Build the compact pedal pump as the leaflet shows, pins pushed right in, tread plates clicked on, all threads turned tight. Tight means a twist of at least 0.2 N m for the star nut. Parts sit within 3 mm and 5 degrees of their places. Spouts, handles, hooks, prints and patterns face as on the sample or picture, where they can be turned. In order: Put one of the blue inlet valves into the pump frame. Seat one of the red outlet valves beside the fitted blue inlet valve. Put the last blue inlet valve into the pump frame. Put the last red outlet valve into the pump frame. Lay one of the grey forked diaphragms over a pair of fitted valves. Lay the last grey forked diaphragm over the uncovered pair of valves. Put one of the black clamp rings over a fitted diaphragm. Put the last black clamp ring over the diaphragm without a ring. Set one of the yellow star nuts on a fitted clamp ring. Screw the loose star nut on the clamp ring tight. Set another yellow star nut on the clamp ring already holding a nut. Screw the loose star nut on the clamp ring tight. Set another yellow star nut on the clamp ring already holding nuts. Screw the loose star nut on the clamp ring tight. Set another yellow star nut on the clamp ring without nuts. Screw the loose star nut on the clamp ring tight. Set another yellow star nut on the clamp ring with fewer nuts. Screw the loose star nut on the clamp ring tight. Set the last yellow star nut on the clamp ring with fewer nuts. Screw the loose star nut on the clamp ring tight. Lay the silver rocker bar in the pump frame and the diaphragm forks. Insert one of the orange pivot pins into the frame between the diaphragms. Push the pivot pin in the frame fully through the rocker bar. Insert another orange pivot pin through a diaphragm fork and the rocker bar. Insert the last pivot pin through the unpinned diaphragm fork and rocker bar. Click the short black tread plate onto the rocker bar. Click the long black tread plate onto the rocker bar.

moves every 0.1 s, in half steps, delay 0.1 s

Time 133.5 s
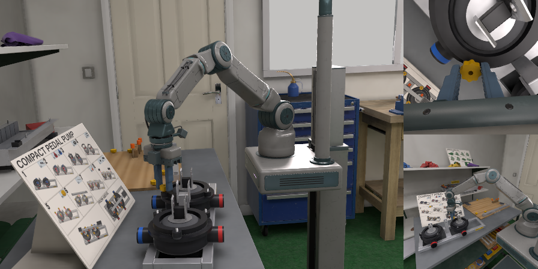C513 R470604549501600500575499434029e513511617

R499500502500616500500
R499500502500624500500
R499500502500624500500
R500500500500624500500
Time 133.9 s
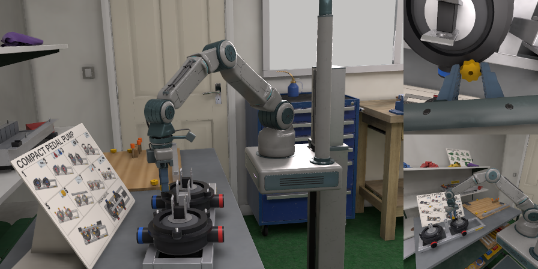C513 R470604549500600500500500400029e518510614

R500500500500624500500
R500500500500624500500
R500500500500624500500e528498473
R498500499500624500500
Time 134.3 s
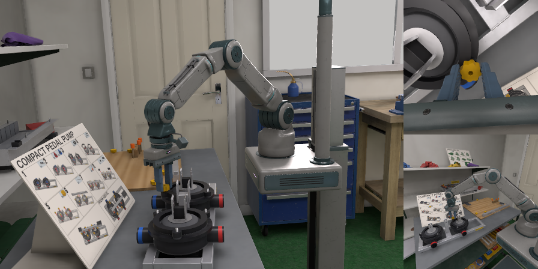C513 R470604550500600500423500436029e523509609

R498500499500622500500
R498500499500622500500
R498500499500624500500
R498500499499624502500e528504473
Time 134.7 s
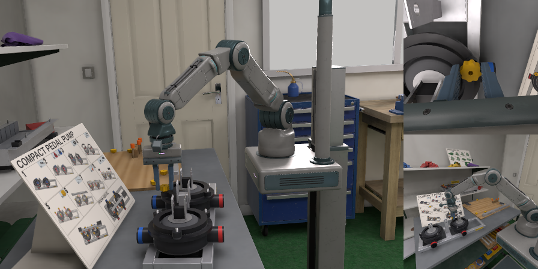C513 R470604550500600501402500518029e528509604

R498500499499624502500
R498500499500624500500
R498500499499624502500
R498500499499624502500
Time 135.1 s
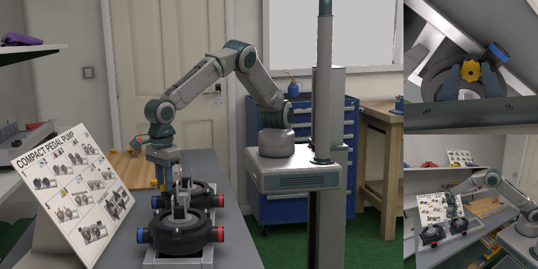C513 R470604550500600501451500587029e533511599

R498500499500624500500e525512474
R498500499500624500500
R498500499499622502500
R500500500499622502500
